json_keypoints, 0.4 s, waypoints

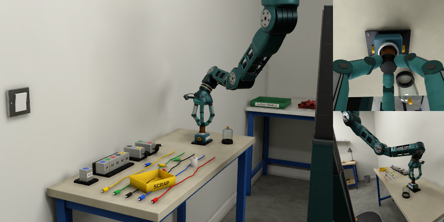R 453 -334 100, 0 -1 -100, -61 -79 1, 21, tips 0 -19 152, 16 9 152, -16 9 152. Base. Camera -99 1541 519, 36 -91 -18, -93 -37 0
{"arm": {"points": [453.7, -333.8, 220.3, 465.6, -318.3, 100.1, 440.8, -350.7, 100.4], "thumb": [0.0, -19.2, 152.0], "index": [16.4, 9.5, 152.2], "middle": [-15.6, 9.0, 151.8]}, "base": [0.0, 0.0, 0.000]}

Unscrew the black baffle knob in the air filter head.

{"arm": {"points": [453.7, -333.6, 220.5, 475.6, -324.9, 100.4, 430.8, -343.8, 100.7], "thumb": [0.0, -24.6, 152.1], "index": [20.5, 12.1, 152.4], "middle": [-20.0, 11.8, 152.2]}}
